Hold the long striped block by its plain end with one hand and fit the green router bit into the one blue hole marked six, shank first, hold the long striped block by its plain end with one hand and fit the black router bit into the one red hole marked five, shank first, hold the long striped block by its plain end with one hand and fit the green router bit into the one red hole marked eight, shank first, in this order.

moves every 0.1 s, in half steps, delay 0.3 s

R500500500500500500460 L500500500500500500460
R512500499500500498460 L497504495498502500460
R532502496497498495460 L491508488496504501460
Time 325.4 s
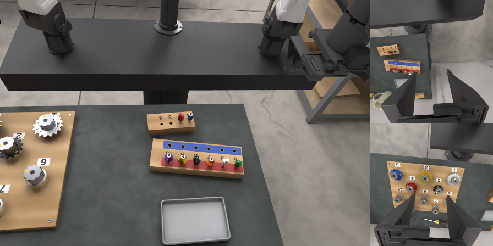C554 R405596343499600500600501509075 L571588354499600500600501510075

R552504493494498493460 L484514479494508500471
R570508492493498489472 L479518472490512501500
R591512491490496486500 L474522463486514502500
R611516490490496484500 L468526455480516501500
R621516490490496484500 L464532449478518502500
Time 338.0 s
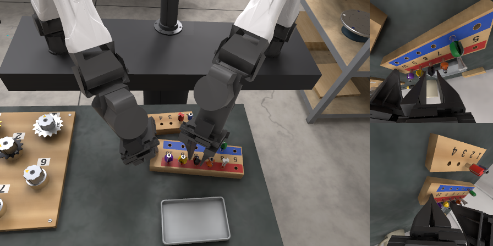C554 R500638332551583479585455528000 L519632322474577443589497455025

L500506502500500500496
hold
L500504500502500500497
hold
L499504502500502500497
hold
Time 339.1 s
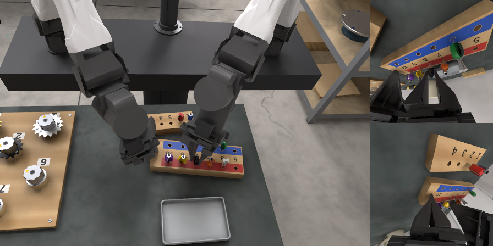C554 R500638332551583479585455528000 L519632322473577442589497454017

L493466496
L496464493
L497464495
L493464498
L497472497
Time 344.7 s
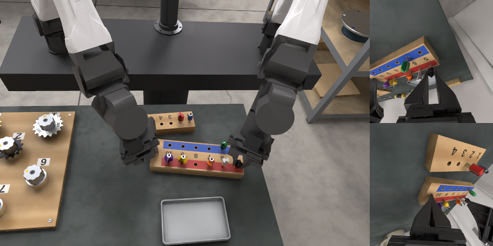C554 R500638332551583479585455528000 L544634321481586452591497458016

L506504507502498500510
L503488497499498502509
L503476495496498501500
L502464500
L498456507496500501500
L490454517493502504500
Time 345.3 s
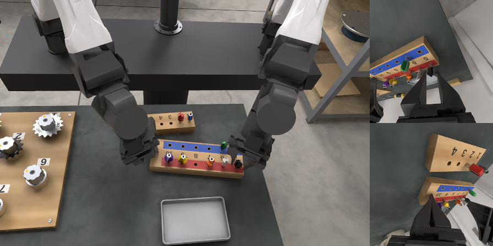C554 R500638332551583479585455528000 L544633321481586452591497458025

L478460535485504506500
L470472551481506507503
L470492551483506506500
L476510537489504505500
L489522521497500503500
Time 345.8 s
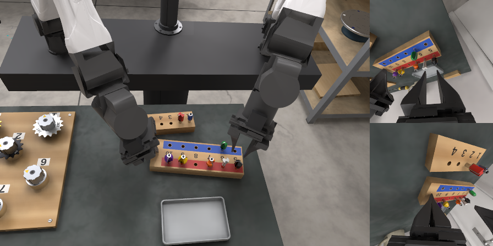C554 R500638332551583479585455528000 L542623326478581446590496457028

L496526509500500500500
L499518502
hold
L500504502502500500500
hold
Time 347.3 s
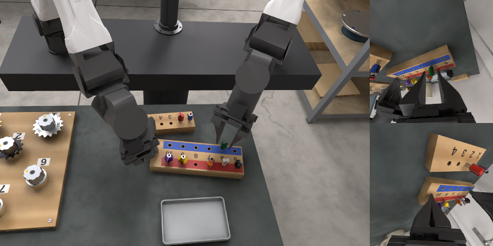C554 R500638332551583479585455528000 L536633333474578443589496455028

L500504502502500500497
L500504502502500500496
hold
L498502500500502500497
hold
L498502500500500500497
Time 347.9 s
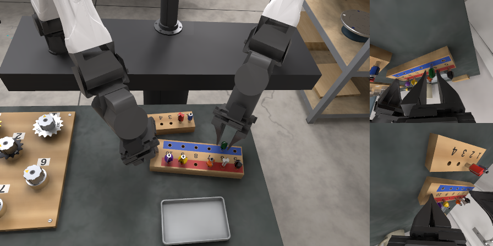C554 R500638332551583479585455528000 L536633333474578443589496455024

hold
L500502500500500500497
hold
L500504500500500500497
hold
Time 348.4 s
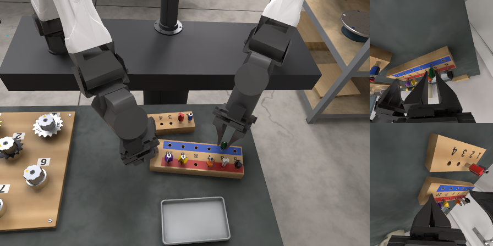C554 R500638332551583479585455528000 L536633333474578443589496455015

hold
L498500500500500502496
L495490495499500502509
L492480492497502503500
L493472489
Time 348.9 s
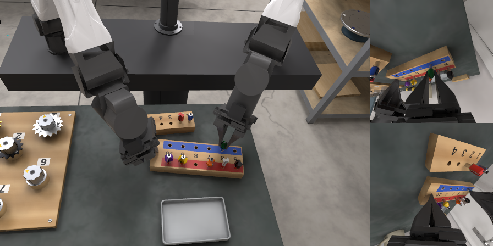C554 R500638332551583479585455528000 L536633333475578443589496455015

L491466490
L493464489495500503500
L492464492
L494466491
L494468493497500503500
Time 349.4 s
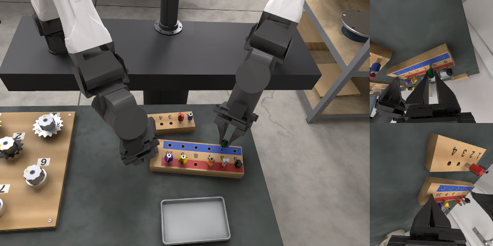C554 R500638332551583479585455528000 L537630333475578443589496454015

L495476495
hold
hold
hold
L487492499500500500490
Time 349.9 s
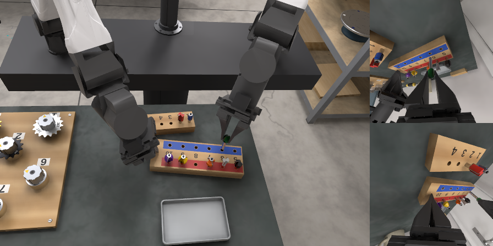C554 R500638332551583479585455528000 L536624333474577442589496455015

L475490498499500496500
L453486485496500491500
L436486475492500485500
L433488465490500484500
L443494463490500484500
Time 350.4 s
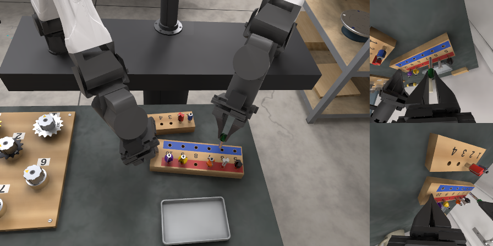C554 R500638332551583479585455528000 L531623332476578442589493454014

L458502465493500487500
L475510473496500493500
L486516485
L494518493
L497510497
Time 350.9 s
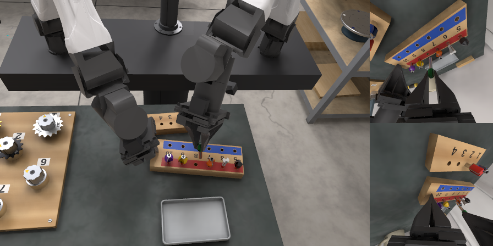C554 R500638332551583479585454528000 L520622325485576437587480455014

hold
hold
L496510499498498500500
L493516498
L498518499
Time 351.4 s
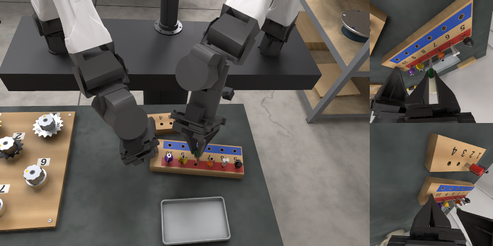C554 R500638332552583479585454528000 L519625323485576437587480455014

L500514500
L498510507502500500500
L496512509504500499500
L495516512506502500500
L493518512507502502500
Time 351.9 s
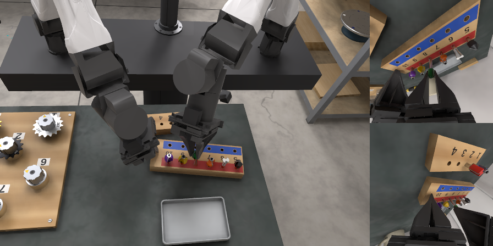C554 R500638332552583479585454528000 L518628324485576437587480456014

L500514508511502510500
L507510504513500517500
L509510502514500521500
L510510498512500522500
L508518500510500514500
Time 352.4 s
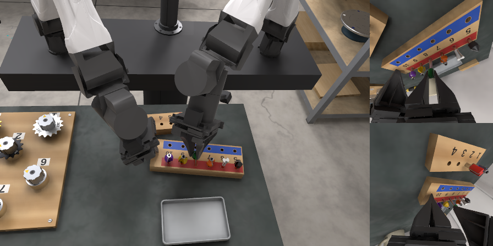C554 R500638332552583479585454528000 L519628323481577439589486456014

L505524503
L504528507504500499500
L503528512503500497500
L504522509
L504516509505500497500
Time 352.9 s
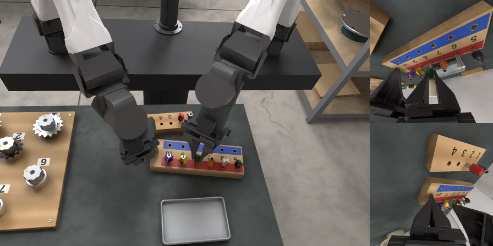C554 R500638332552583480585454528000 L520631323474578443589497455014

hold
hold
L501508504501500498510
L498498499500498500508
L495482497498498500500
R427590560 L495466497498500500500
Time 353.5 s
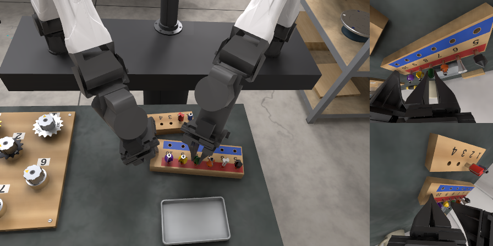C554 R500638332552583480585454528000 L519633323474578443589497455014

R438578549519502532500 L497458497
R452564537515502525500 L498456499
R464550528509502518500 L496458501
R478532518503500514500 L501458506
R491502506500500506500 L511448526
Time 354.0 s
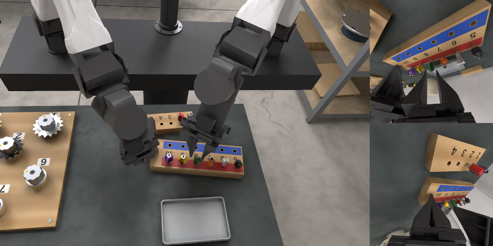C554 R500638332552583479584454527000 L519626323474577442590497456022

R504470501496500501500 L522438546
R504434509494500501500 L529442557
R502408516492502500540 L529458557
R496410526494502500500 L524478546
R493430537 L516490531
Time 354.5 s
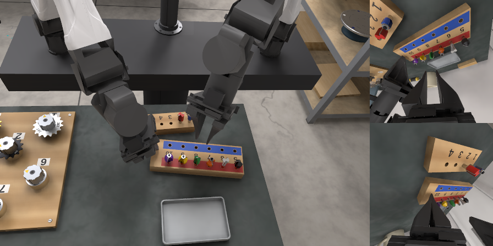C554 R501633334552583480584454528000 L522613330473576441589497455022

R491458537 L508496515
R493480529
R496494516
hold
hold
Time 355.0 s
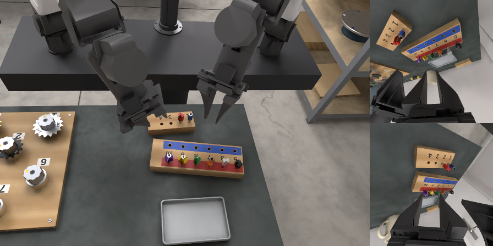C554 R500618341552582477584454529040 L526610336474577442589497455022

R499498502
hold
hold
hold
hold
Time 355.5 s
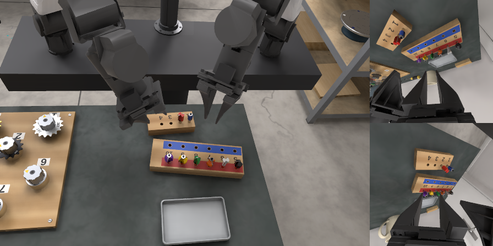C554 R500618342552582477584454529040 L526610336474577442589497455022

hold
hold
hold
hold
hold
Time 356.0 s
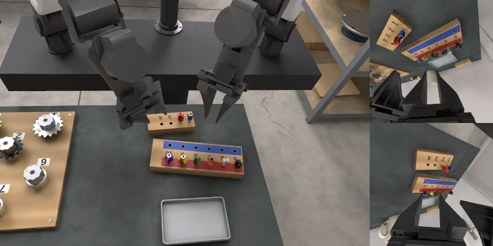C554 R500618342552582477584454529040 L526610336474577442589497455022

done
